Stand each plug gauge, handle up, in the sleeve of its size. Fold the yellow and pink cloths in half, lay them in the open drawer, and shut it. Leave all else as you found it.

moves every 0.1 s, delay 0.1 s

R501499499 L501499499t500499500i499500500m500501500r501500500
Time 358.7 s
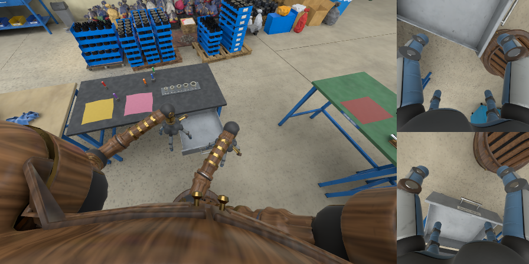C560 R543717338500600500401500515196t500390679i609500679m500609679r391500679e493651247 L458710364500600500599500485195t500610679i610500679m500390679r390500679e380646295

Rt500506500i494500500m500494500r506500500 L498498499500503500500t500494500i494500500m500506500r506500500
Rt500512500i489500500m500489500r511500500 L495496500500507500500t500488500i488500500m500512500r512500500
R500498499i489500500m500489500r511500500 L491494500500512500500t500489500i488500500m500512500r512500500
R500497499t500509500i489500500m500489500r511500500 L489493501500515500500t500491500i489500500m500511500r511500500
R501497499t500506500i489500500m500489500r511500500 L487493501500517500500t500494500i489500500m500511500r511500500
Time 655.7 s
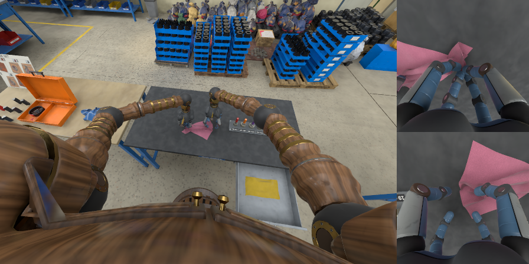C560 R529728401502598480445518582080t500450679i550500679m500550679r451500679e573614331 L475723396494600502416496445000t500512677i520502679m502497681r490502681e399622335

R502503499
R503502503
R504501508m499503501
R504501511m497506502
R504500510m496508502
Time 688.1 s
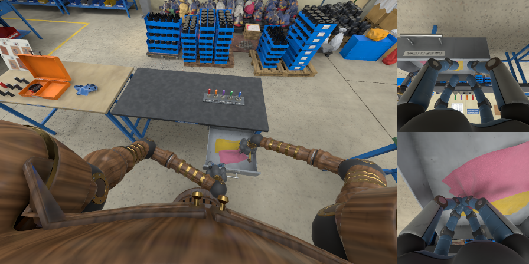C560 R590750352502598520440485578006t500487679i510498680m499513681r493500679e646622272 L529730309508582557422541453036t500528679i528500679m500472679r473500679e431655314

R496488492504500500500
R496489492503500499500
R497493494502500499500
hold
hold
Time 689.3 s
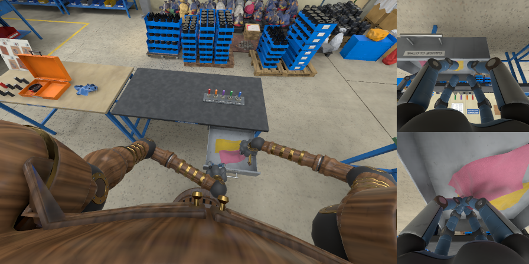C560 R589745349503597526439481577006t500488679i510499680m499513681r494500679e648622267 L528730309508582557422541453036t500528679i528500679m500472679r473500679e431655314

R490481496497500501500 L474488499t500495500
R484471493495500501500e505485513 L462484499t500495500i494500500m500506500r505500500
R479464492494500500500e504482517 L455482500t500499499i498500499m500502499r502500499
R476460491493500500500e503482518 L452481503499499501500t500495498i493500497m500507497r507500497
R474458491493500501500e501484518 L451482506497499501500t500498500i498500500m500503500r503500500
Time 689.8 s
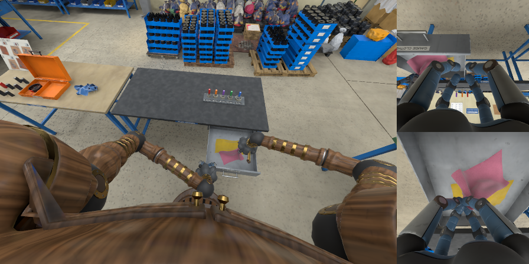C560 R581731346502598519440486579006t500488679i510499680m498513681r494500679e651616271 L511722309509582557422541453025t500523678i521500679m500478679r478500679e419648320

R473459490494500501500e500486517 L450483509494500502500t500497499i495500498m500505498r505500498
R473459489496500501500e498487517 L450484511491500502500t500493497i489500495m500511495r510500495
R472460490496500500500 L450486513489500502500t500500501i501500501m500499501r499500501
R471460491496500500500 L450487515489500502500t500499499i498500499m500502499r502500499
R470460492496500501500 L450487516490500502500t500497499i495500498m500505498r505500498e450444506
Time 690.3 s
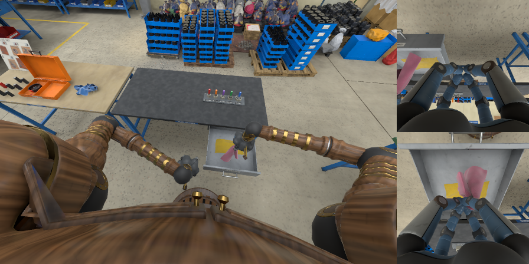C560 R567708341501599510440492580006t500488679i510499680m498513681r494500679e651608280 L484714315507590544421532448012t500517677i514500676m500485676r485500676e392628329

R470460494496500501500 L451487516490500502500t500502501i504500502m500496502r496500502e453439505
R470461497496500500500 L451488516489500501500e455436499
R469462500497500500500 L451488517489500501500e459433496
R468462504497500500500 L451487517489500502500e464435492
R467463507 L451487517489500502500e462446478
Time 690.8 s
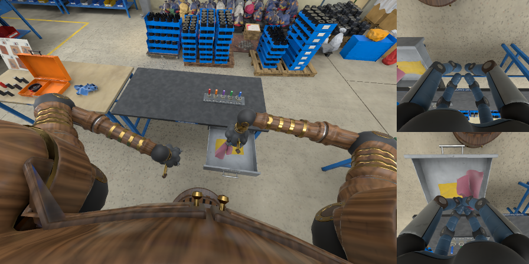C560 R550687339500600504440496580007t500488679i510499680m498514681r494501679e646604292 L457708323504596526420519443019t500520679i519500679m500481679r481500678e367595329

R466465510498500501500 L451487517490500501500i501500500e459460463
R464468511497500501500 L452487516490500501500e462470458
R461475513 L453488515490500501500e470474462
R459482516 L457489515491500501500e480478471
R457488517 L466491512493500501500e487485479
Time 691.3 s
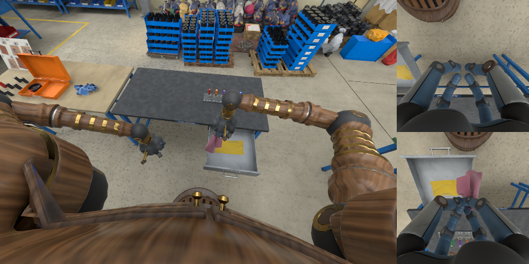C560 R530670346499600500440499580007t500488679i510499680m498514681r494501679e632599311 L430701332502600507420506441020t500520679i520500679m500480679r480500679e346573310

R456492518 L476493509495500501500e494488490
R456495518 L487496504497500501500
R457496518e457497525
R457497518e457495523
R457496518e456497520
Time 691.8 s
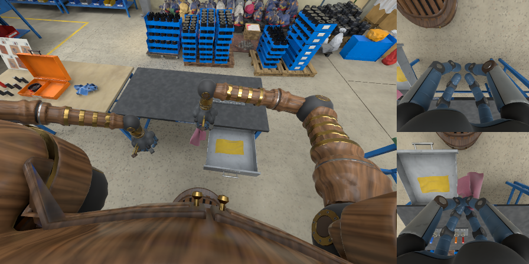C560 R506667356500600500440500580007t500488679i510499680m498514681r494501679e609598328 L421699335501600500420501441020t500520679i520500679m500480679r480500679e343567303

R457496517e457495518
R459496516501501501500
R468497514
R477497510
R489498505
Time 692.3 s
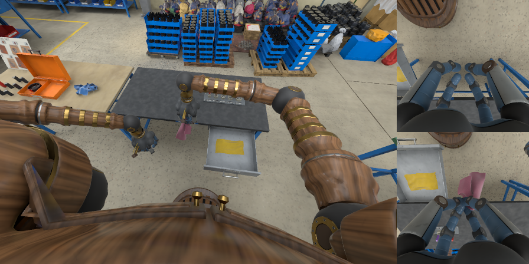C560 R484665366500600499441500581007t500488679i510499680m498514681r494501679e587595337 L422699335501600500420501440020t500520679i520500679m500480679r480500679e343567303

R498499500
hold
hold
hold
hold
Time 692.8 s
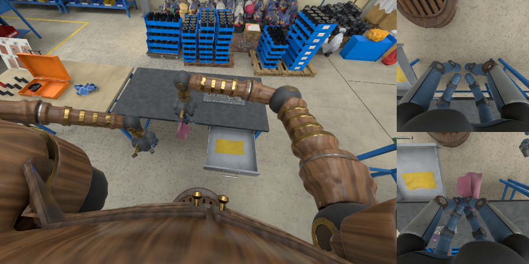C560 R482665367499600500441499581007t500488679i510499680m498514681r494501679e583595338 L422699335501600500420501441020t500520679i520500679m500480679r480500679e343567303

R501499499
hold
R503499499 L502500498
R503499499
hold
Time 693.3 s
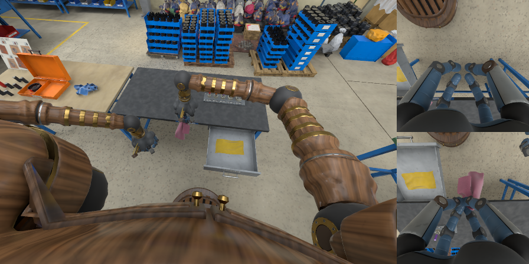C560 R483665367499600500441499581007t500488679i510499680m498514681r494501679e584595338 L422699334501600500420501440020t500520679i520500679m500480679r480500679e343567303

hold
hold
hold
hold
hold
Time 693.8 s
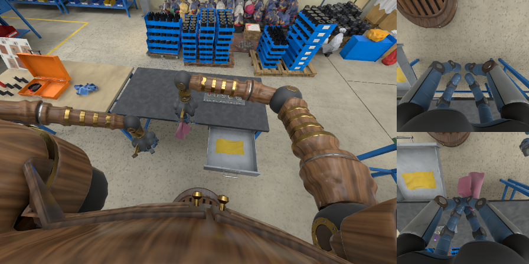C560 R483665367499600500441499581007t500488679i510499680m498514681r494501679e584595338 L422699334501600500420501440020t500520679i520500679m500480679r480500679e343567303

hold
hold
hold
hold
hold
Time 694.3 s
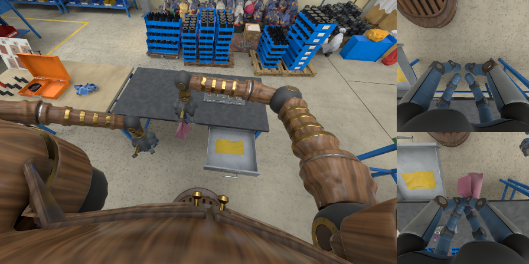C560 R483665367499600500441499581007t500488679i510499680m498514681r494501679e584595338 L422699334501600500420501440020t500520679i520500679m500480679r480500679e343567303

hold
hold
hold
hold
hold
